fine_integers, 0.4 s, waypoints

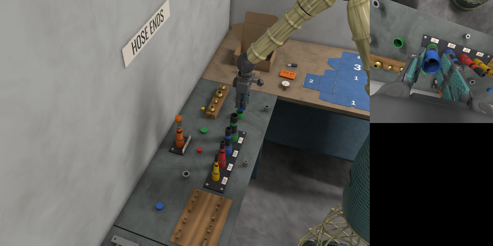R 637 -389 261, 0 0 -100, 15 99 0, 35. Base. Camera 555 838 1388, 20 -66 -72, -97 -25 -4
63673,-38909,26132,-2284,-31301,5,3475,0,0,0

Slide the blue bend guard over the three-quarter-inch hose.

67310,-30917,28285,-2204,-31404,-178,0,11,0,10
